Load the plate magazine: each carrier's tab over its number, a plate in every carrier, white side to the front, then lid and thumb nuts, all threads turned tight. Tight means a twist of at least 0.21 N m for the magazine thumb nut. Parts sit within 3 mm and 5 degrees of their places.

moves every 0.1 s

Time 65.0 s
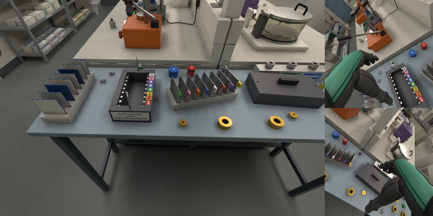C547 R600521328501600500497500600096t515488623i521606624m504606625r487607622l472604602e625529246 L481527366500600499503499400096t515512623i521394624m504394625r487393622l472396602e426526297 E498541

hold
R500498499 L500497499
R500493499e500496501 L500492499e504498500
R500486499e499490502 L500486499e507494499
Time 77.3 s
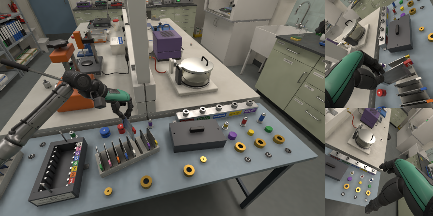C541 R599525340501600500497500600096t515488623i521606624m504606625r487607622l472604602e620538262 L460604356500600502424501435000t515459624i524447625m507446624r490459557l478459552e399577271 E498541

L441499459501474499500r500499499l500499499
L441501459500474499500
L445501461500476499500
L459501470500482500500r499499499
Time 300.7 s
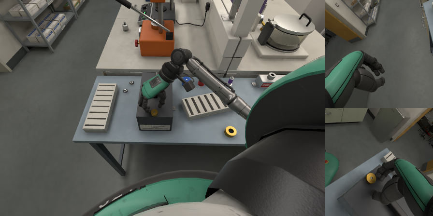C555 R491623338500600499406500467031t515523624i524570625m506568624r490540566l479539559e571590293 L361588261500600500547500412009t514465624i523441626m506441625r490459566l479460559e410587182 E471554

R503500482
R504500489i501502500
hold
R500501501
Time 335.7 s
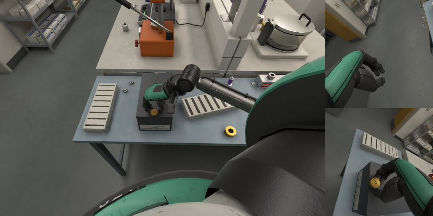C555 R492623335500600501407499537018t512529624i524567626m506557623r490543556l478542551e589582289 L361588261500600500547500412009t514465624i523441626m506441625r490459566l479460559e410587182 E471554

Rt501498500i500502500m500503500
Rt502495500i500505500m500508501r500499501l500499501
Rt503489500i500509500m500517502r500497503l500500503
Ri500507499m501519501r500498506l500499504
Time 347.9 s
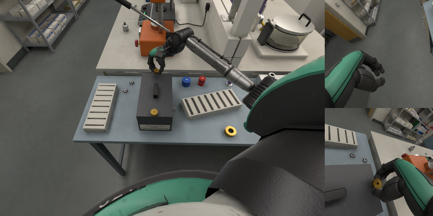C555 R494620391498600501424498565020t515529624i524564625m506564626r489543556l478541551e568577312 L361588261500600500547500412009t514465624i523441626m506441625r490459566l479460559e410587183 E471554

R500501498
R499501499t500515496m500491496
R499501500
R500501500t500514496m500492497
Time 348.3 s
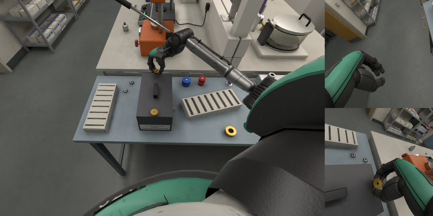C555 R494621390498600500424498565020t515529624i524564625m506564625r489543556l478541551e568578312 L361588261500600500547500412009t514465624i523441626m506441625r490459566l479460559e410587183 E471554

R500501500
hold
hold
R500503500
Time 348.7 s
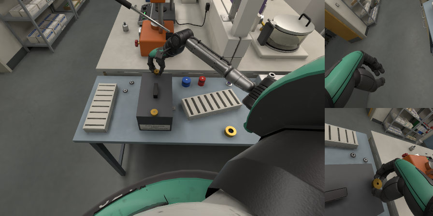C555 R494621390498600501424498565021t515529624i524564625m507564625r489543556l478541551e568578312 L361588261500600500547500412009t514465624i523441626m506441625r490459566l479460559e410587183 E471554

R500506501500503500500
R500505501500515500500
R500502500500529500500
R500502500500544499500t501517495i499494498m499491496
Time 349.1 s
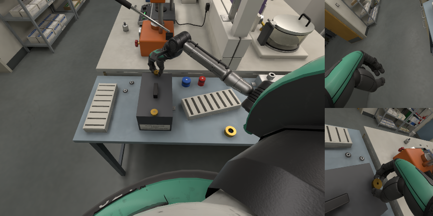C555 R493622390498600501439498579021t514528624i524564625m507564625r489543556l478541551e567580310 L361588261500600500547500412009t514465624i523441626m506441625r490459566l479460559e410587183 E471554

R500502501500553499500t502519495i499493498m499490496
R500502501500555499500t503521494i498492498m499489496
R500502500500550499500
R500501500500532499500
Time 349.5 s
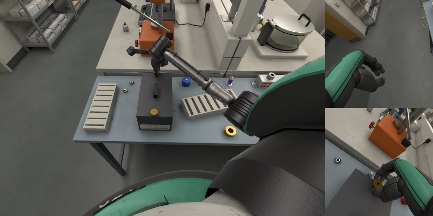C555 R493622391498600502507498600020t514529624i523564625m506564625r489543556l478541551e555586308 L361588261500600500547500412009t514465624i523441626m506441625r490459566l479460559e410587183 E471554

R500501500500513499500
hold
hold
Rt502516496i499494498m500492497
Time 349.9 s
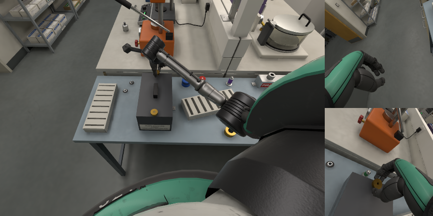C555 R493622390499600503518498598020t514529625i523564625m506564625r489543556l478541551e551586308 L361588261500600500547500412009t514465624i523441626m506441625r490459566l479460559e410587183 E471554

R500502501t501505499i500498499m500497499
Rt500499500i500501500m500501500
Rt500499500
Rt500499500i500502500m500502500
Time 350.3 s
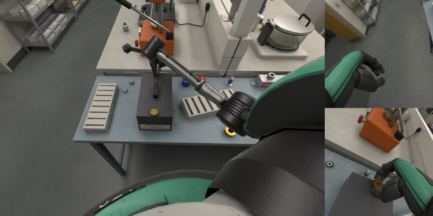C555 R493622391499600503519498598024t514526625i523565625m506565625r489543556l478541551e551586308 L361588261500600500547500412009t514465624i523441626m506441625r490459566l479460559e410587183 E471554

Rt500498500i500503500m500503500
Rt500495499i500505500m500505500r500499501l500499501
Rt501495499r500499502l501498503
Rt501498499r500498506l501498505
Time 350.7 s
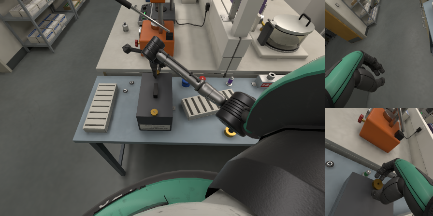C555 R493623391499600502519498598032t514522624i523570625m506570625r490542557l478540552e551586307 L361588261500600500547500412009t514465624i523441626m506441625r490459566l479460559e410587183 E471554

Rt501500500r500499504
R502499500r500499506
R508499500499500500500r500499505l500500502
R515499500497500499500
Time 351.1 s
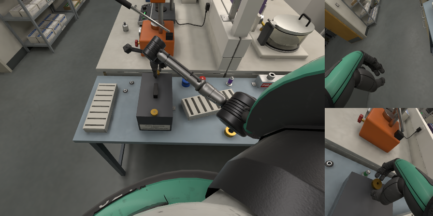C555 R494623390499600502518498598033t515522624i523570625m506570625r490540564l478539556e552586307 L361588261500600500547500412009t514465624i523441626m506441625r490459566l479460559e410587183 E471554

R517499503498498499500l500500502
R514499507499496500500
R501500512500495500500l501500502
R486500513500495500500
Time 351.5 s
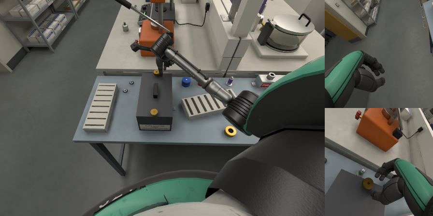C555 R499622393500600500514500599033t515522624i523570625m506570625r490540566l478539558e555585308 L361588261500600500547500412009t514465624i523441626m506441625r490459566l479460559e410587183 E471554

R473499508500495500500
R467499501500495500500t503502500
R469499491501494501500t511506500
R479499485501495501500t515512500
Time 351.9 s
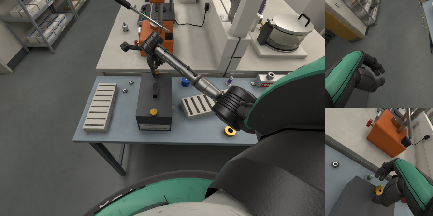C555 R488622394500600500506500600037t512518624i523570625m506570625r490540566l479539559e547584311 L361588261499600500547500412009t514465624i523441626m506441625r490459566l479460559e410587183 E471554

R495501480500496500500t505506500
R508500480500495500500t500501500
R523499486500495500500
R532500493500495500500t498499500
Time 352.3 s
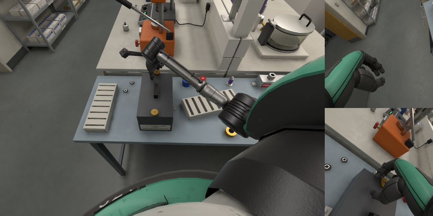C555 R490622386500600501498499600035t516524624i523570625m507578627r490540566l479539559e555587306 L361588261500600500547500412009t514465624i523441626m506441625r490459566l479460559e410587182 E471554

R534502501499496500500m499492498
R527502508499496500500i499495500m499488498
R515501516499495500500i498490499m500496499
R502499522500495500500m500499500
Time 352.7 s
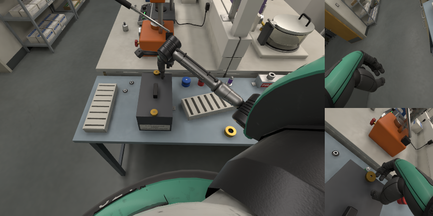C555 R500623390500600500491500600032t515523624i524571625m506569625r490540566l479539559e562586306 L361588261500600500547500412009t514465624i523441626m506441625r490459566l479460559e410587183 E471554

R489499520500495500500i500499500m500502500
R479500513500495500500i500501500
R471500502500495500500
R469499492500495500500
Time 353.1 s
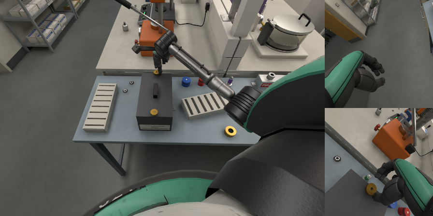C555 R494623395501600500484501599037t506519624i523570625m506571625r490540566l479539559e555583310 L361588261500600500547500412009t514465624i523441626m506441625r490459566l479460559e410587182 E471554

R473499483501495501500t511505501
R483499480501495501500t514511500
R500501480500495500500t506506500
R513500483500495500500t500501500e524502492
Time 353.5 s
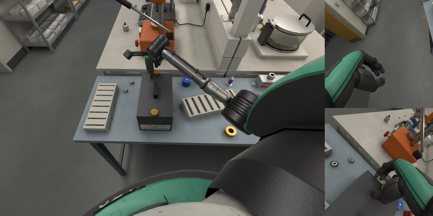C555 R488622388500600500477500597032t517524624i523571625m506571625r490540566l479539559e556586308 L362588261500600500547500412009t514465624i523441626m506441625r490459566l479460559e411587183 E471554

R526500491500495500500t498499500
R532500501500495500500m500499500
R532501510499496500500m499491498
R525502515499496500500m499488498
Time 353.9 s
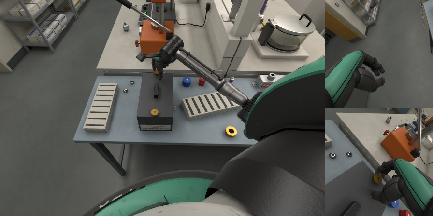C555 R497622387500600501469499595038t516523624i525579626m507574626r490540566l479539559e567584306 L361588261500600500547500412009t514465624i523441626m506441625r490459566l479460559e410587182 E471554

R511501519499495500500i498490499
R496499522500495500500m499500500
R483500516500495500500i500499500m500502500
R476500507500495499500
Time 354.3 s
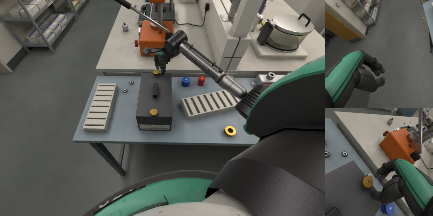C555 R497623396500600500462500593032t515523624i523569625m506570625r490540566l479539559e562582310 L361588261500600500547500412009t514465624i523441626m506441625r490459566l479460559e410587183 E471554

R473500495500495500500i500501500
R472499485501495501500
R478499477501495501500t510506500
R489499476500495500500t515511500
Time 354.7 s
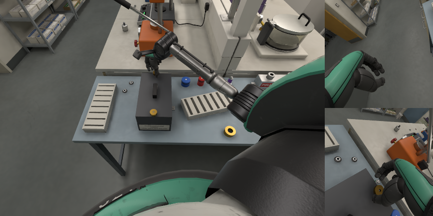C555 R487623391500600500455500589037t512518624i523570625m506571625r490540566l479539559e558583310 L361588261499600500547500412009t514465624i523441626m506441625r490459566l479460559e409587183 E471554

R505500481500495500500t506506500
R516500486500495500500t500501500
R527500498500495500500t498499500
R531500509499495500500t498499500m500499500
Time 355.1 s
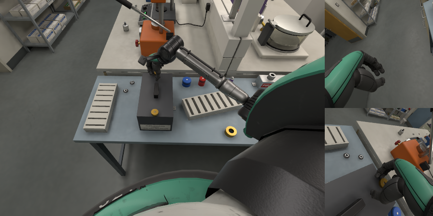C555 R492622385500600501448499586035t516524624i523570625m508578626r490540566l479539559e567583307 L361588261500600500547500412009t514465624i523441626m506441625r490459566l479460559e410587183 E471554

R529501518499496500500m498492499
R521502521499496500500m498488498
R506502521500495500500i498490499
R491499520500495500500m500499500
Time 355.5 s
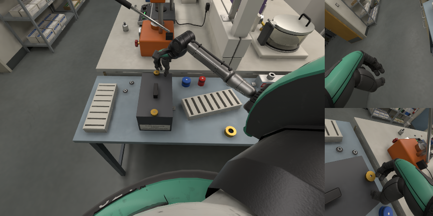C555 R500623393500600500442500582032t516523624i524571625m506569625r490540566l479539559e568580310 L361588261500600500547500412009t514465624i523441626m506441625r490459566l479460559e410587183 E471554

R480499512500495500500i500499500m501502500
R475499501500495500500
R474500488501495500500i500501500
R477500478501495500500
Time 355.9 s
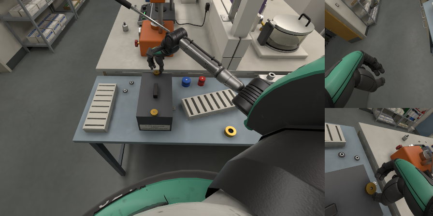C555 R492623395501600500437500577037t506518624i523570625m507571625r490540566l479539559e561579313 L361588261500600500548500412009t514465624i523441626m506441625r490459566l479460559e410587182 E471554

R485500472500495501500
R495499474500495501500t514510500
R510500482500496500500t506506500
R519500491499496500500t501501500e523495495
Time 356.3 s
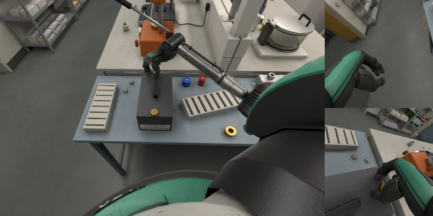C555 R490622385500600501431499573032t517524624i523570625m507571625r490540566l479539559e567581309 L361588261500600500547500412009t514465624i523441626m506441625r490459566l479460559e410587183 E471554

R526500505499495500500t498499500
R528500517500494500500
R524501525500495500500m498493499
R516502524500496499500i499496500m498488498
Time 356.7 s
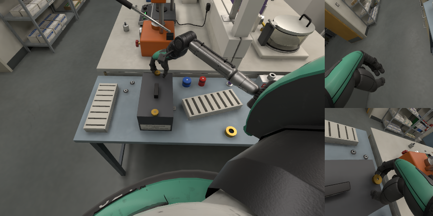C555 R498622390500600501425499567039t515523624i525579626m507574626r490540566l479539559e571578311 L361589261500600500547500412009t514465624i523441626m506441625r490459566l479460559e411587183 E471554

R509502515i498491499m499495499
Ri499493499m500499500
R500499500500500500500i500499500m500501500
hold
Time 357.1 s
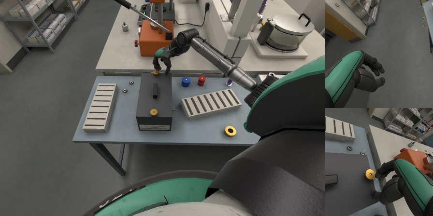C555 R500623394500600500424500565032t515523624i523569625m506570625r490540566l479539559e569577312 L361588261500600500547500412009t514465624i523441626m506441625r490459566l479460559e410587183 E471554

R497499501m500501500
R491499507i500501500
R483498511499500500500
R479499505
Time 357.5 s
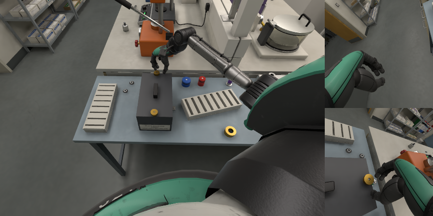C555 R497622396500600500424500565033t515523624i524571625m506570625r490540566l479539559e565576314 L361588261500600500547500412009t514465624i523441626m506441625r490459566l479460559e410587183 E471554

R478499495
R479500483
R480499474
R488499471t510506501
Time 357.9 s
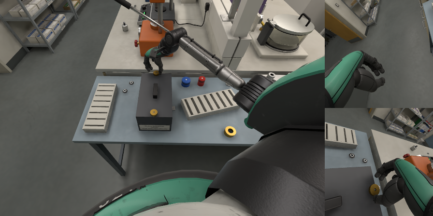C555 R489622391501600500424501565042t506514624i524571625m506571625r490540566l479539559e562578313 L361588261500600500547500412009t514465624i523441626m506441625r490459566l479460559e409587182 E471554

R498499475t513511500
R512500485t504505500
R520501494t500501500
R525501507t498499500
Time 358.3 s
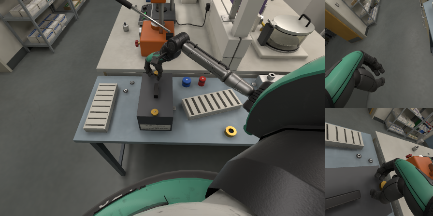C555 R492622384500600500424500565032t517524624i524571625m506571625r490540566l479539559e570579310 L361589261500600500547500412009t514465624i523441626m506441625r490459566l479460559e411587183 E471554

R526500517t498499500
R522501525
R514502525m498488498
R501502522i498491499m499493499
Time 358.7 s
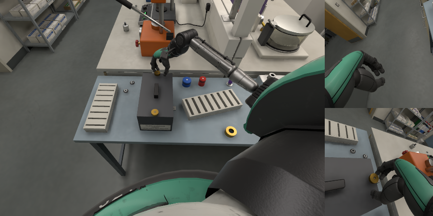C555 R499622392500600499424500565035t515523624i525576626m506571625r490540566l479539559e570577312 L361589261500600500547500412009t514465624i523441626m506441625r490459566l479460559e411587183 E471554

R488500517i499493499m500499500
R479499506i500498500
R476499495i500501500
R478499483m500501500
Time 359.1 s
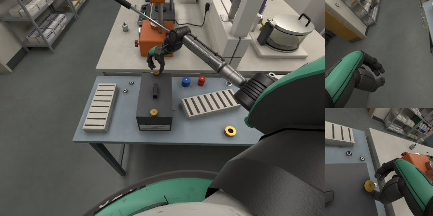C555 R493622396501600499424501565034t512521624i524570625m506570625r490540566l479539559e562577315 L361588261500600500547500412009t514465624i523441626m506441625r490459566l479460559e410587182 E471554

R481499475
R489500472t511506500
R499499476t511511500
R512500485t503505500
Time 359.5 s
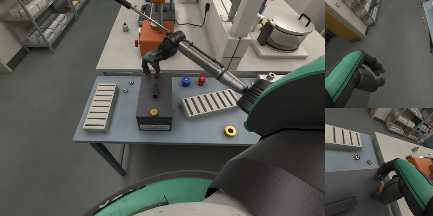C555 R488622386500600500424500565033t516522624i524571625m506571625r490540566l479539559e565579311 L361588261500600500547500412009t514465624i523441626m506441625r490459566l479460559e410587183 E471554

R520500494t499501500
R525500507t498499500
R525500518500500500500
R522501525m498493499
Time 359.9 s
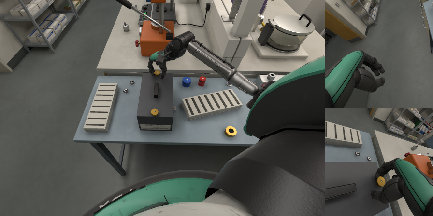C555 R496622387499600500424499565039t515523624i524573625m508581627r490540566l479539559e571578310 L361588261500600500547500412009t514465624i523441626m506441625r490459566l479460559e410587183 E471554

R514502525m498488498
R501502522i498491499m500493498
R488500517i499492500m500499500
R479499506i500498500m500501500
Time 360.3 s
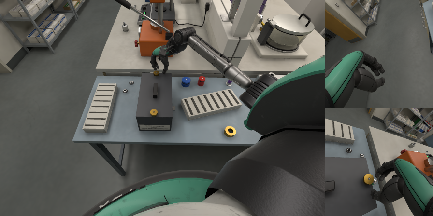C555 R497622396500600499424500565031t515523624i524570625m506569625r490540566l479539559e564576314 L361588261500600500547500412009t514465624i523441626m506441625r490459566l479460559e409587182 E471554

R476499495i500501500m500502501
R478500483
R481500475
R489500472t511506500
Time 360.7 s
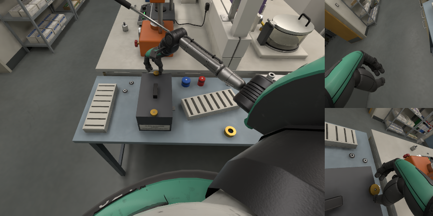C555 R489623391501600500424501565041t506514624i524571625m506571626r490540566l479539559e562578313 L361588261500600500547500412009t514465624i523441626m506441625r490459566l479460559e410587182 E471554

R499499476t512511500
R512499485t504504500
R519500493t499500500
R524501506
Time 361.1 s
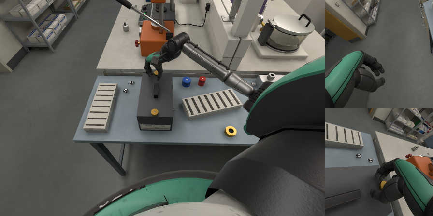C555 R492622384500600500424500565032t517524624i524571625m506571626r490540566l479539559e570579310 L361588261500600500547500412009t514465624i523441626m506441625r490459566l479460559e410587183 E471554

R525501518
R522501526
R514502524m498488497
R502501516i497492499m499492498
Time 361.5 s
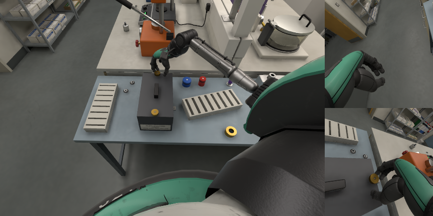C555 R499622392500600500424500565036t515523624i525576626m506571625r490540566l479539559e570577312 L361589261500600500547500412009t514465624i523441626m506441625r490459566l479460559e411587183 E471554

R489500505i498492499m500499499
R484500494i500498500m500501500
R487501489
R492501491i501502500
